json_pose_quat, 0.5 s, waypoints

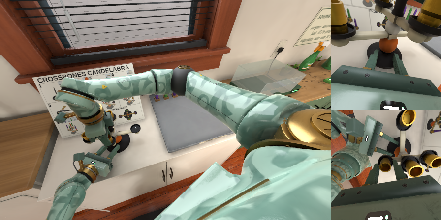R 466 -8 147, 0 2 -100, 97 -26 0, 38. L 500 0 27, 57 -76 -30, -80 -60 0, 41. Base. Head -37 48. Camera 153 -47 552, 54 -40 -74, -60 -80 0
{"right": {"position": [0.466, -0.008, 0.147], "rotation": [0.006, -0.794, -0.608, -0.006], "gripper": 0.038}, "left": {"position": [0.500, 0.000, 0.027], "rotation": [0.265, 0.720, -0.361, 0.530], "gripper": 0.041}, "base": [0.000, 0.000, 0.000], "head": [-0.639, 0.833]}

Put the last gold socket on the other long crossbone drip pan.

{"right": {"position": [0.462, -0.035, 0.181], "rotation": [0.006, -0.745, -0.667, -0.006]}, "left": {"position": [0.499, -0.001, 0.018], "rotation": [0.261, 0.726, -0.365, 0.521], "gripper": 0.040}, "head": [-0.638, 0.834]}
